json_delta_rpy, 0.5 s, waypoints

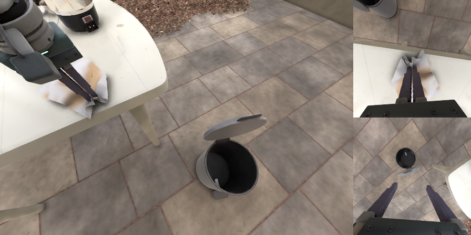R 374 -149 1035, 0 0 -100, 0 100 0, 80. L 283 266 798, 8 12 -99, -86 51 -1, 3. Camera 162 16 1025, 45 12 -89, 25 -97 0

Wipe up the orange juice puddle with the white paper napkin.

{"right": {"position": {"x": -0.4, "y": -0.1, "z": -0.2}}, "left": {"position": {"x": -24.1, "y": 42.1, "z": -2.3}, "rotation": {"roll": 3.3, "pitch": -2.0, "yaw": -0.2}, "grip": 0.01}}
